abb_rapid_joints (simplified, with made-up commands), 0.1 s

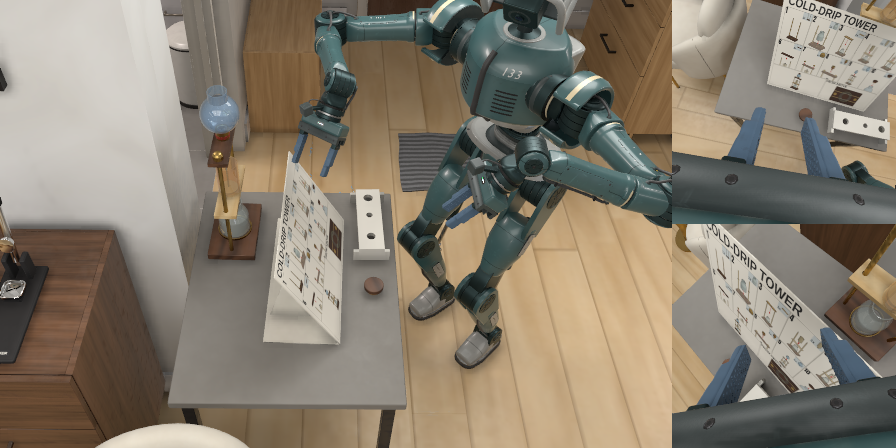R joints 85 42 -79 104 -117 72 44, 570 -131 329, 56 19 -81, 33 -95 1, 74. L joints 98 73 -77 118 -86 67 12, 477 249 424, 53 -37 -77, -57 -82 0, 39. Torso joints 419. Base. Camera 1264 866 1450, -41 -53 -74, -80 60 2
T_ROB_R: MoveAbsJ [84.8,41.7,-79.2,103.6,-116.9,71.9,44.4], v10, fine, tool0;
T_ROB_R: g_MoveTo 74.0;
T_ROB_L: MoveAbsJ [97.9,73.2,-77.4,117.9,-86.3,67.4,12.0], v10, fine, tool0;
T_ROB_L: g_MoveTo 38.8;
Set_torso [419.0];
Set_base [0.0,0.0,0.0];

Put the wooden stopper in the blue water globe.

T_ROB_R: MoveAbsJ [81.0,39.4,-82.5,105.4,-121.8,67.6,47.1], v300, fine, tool0;
